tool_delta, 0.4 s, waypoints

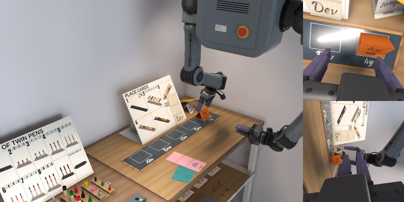R 462 849 1508, -76 0 65, -14 -98 -16, 16. L 328 891 1844, -22 96 19, 66 1 75, 94. Base. Camera 1004, 0 42 91, 100 -1 0

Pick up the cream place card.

R500500501 L560434502502554502500 B500500500
